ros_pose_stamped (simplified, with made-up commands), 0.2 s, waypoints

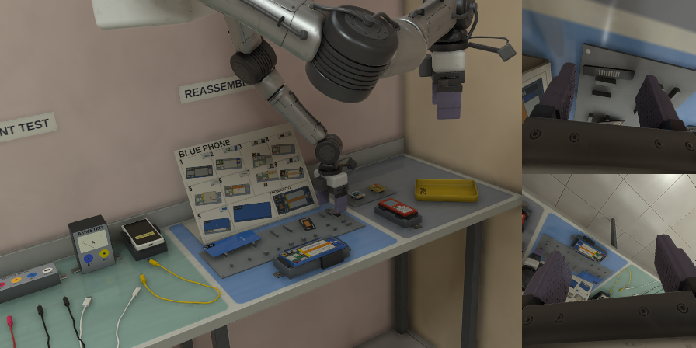R 509 3 443, 0 0 -100, 0 -100 0, 94. L 242 435 35, 0 0 -100, 70 -71 1, 68. Camera 398 -1025 721, -23 90 -36, 97 20 -10
right_pose: {position: {x: 0.5085, y: 0.0029, z: 0.4425}, orientation: {x: 1.000, y: 0.000, z: 0.000, w: 0.000}}
right_gripper: {position: 0.0940}
left_pose: {position: {x: 0.2417, y: 0.4348, z: 0.0354}, orientation: {x: 0.926, y: 0.378, z: 0.001, w: 0.003}}
left_gripper: {position: 0.0683}

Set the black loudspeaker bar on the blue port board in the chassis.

right_pose: {position: {x: 0.5085, y: 0.0027, z: 0.4425}, orientation: {x: 1.000, y: 0.000, z: 0.000, w: 0.000}}
left_pose: {position: {x: 0.2419, y: 0.4350, z: 0.0352}, orientation: {x: 0.925, y: 0.379, z: 0.001, w: 0.002}}
